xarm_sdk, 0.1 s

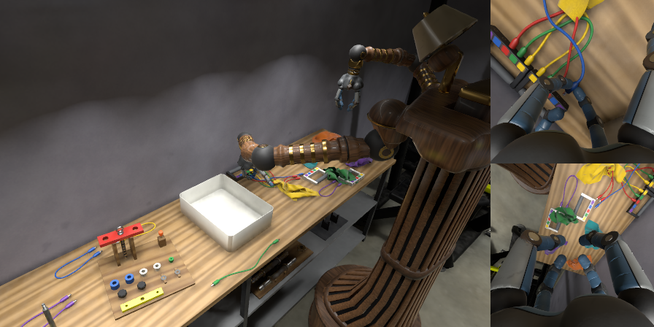R 536 -124 487, 0 0 -100, 98 -20 0, 44, tips 0 -32 178, 31 0 179, 0 31 178, -32 0 179. L 745 321 67, 5 -28 -96, -99 -17 0, 163, tips 0 148 155, 12 0 177, 0 -34 132, -16 0 178. Base. Camera -480 1331 1170, 66 -52 -54, -59 -81 5
right.set_servo_cartesian([536.3, -123.6, 486.6, 179.8, 0.1, 78.2])
right.set_gripper_position(189)
right.move_thumb(0.0, -31.7, 178.5)
right.move_index(31.5, -0.1, 178.6)
right.move_middle(0.2, 31.4, 178.5)
right.move_ring(-31.7, -0.1, 178.7)
left.set_servo_cartesian([744.7, 320.9, 67.3, 180.0, -16.8, -80.1])
left.set_gripper_position(708)
left.move_thumb(0.0, 148.1, 154.7)
left.move_index(11.5, -0.3, 177.0)
left.move_middle(0.1, -34.2, 132.3)
left.move_ring(-16.0, 0.1, 178.5)
base.move(0.0, 0.0, 0.0)

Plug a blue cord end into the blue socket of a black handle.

right.set_servo_cartesian([536.4, -123.4, 486.5, 179.8, 0.2, 78.2])
right.set_gripper_position(190)
right.move_thumb(0.0, -31.8, 178.5)
right.move_index(31.3, -0.1, 178.8)
right.move_middle(0.2, 31.5, 178.5)
right.move_ring(-31.8, 0.0, 178.7)
left.set_servo_cartesian([763.4, 331.4, 50.8, 180.3, -16.6, -82.2])
left.set_gripper_position(707)
left.move_thumb(0.0, 148.4, 154.5)
left.move_index(0.5, -0.2, 170.8)
left.move_middle(0.1, -34.3, 132.3)
left.move_ring(-5.0, 0.0, 172.5)
base.move(0.1, 0.1, 0.0)
